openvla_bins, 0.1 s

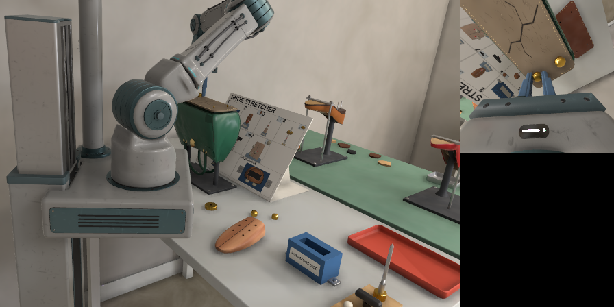R -108 -214 1420, -8 94 33, -99 -3 -15, 19. Base. Camera 555, 9 -94 -32

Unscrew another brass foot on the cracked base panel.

128 128 128 132 85 113 0 128 128 128
